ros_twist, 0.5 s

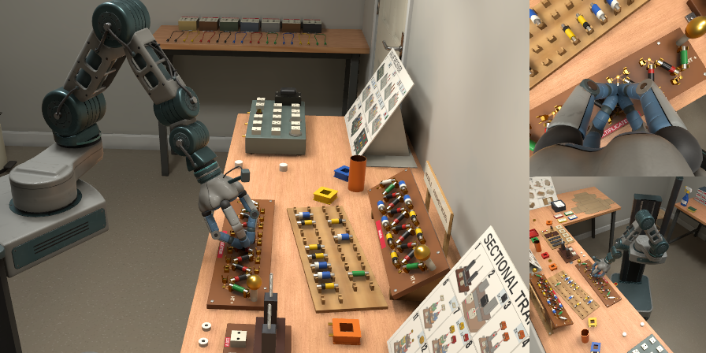R 318 -366 49, 8 -55 -83, -78 49 -39, 5, tips 0 -12 157, 11 0 157, 0 12 156, -12 0 156. Base. Camera -588 -1160 794, 70 57 -44, 63 -77 1

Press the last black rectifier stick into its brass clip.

twist: {linear: {x: 0.001, y: 0.000, z: -0.010}, angular: {x: 0.00, y: 0.00, z: 0.00}}
gripper: {position: 0.000}
thumb: {thumb_x: 0.000, thumb_y: 0.000, thumb_z: 0.000}
index: {index_x: 0.000, index_y: 0.000, index_z: 0.000}
middle: {middle_x: 0.000, middle_y: 0.000, middle_z: 0.000}
ring: {ring_x: 0.000, ring_y: 0.000, ring_z: 0.000}
cmd_vel: {linear: {x: 0.000, y: 0.000}, angular: {z: 0.000}}
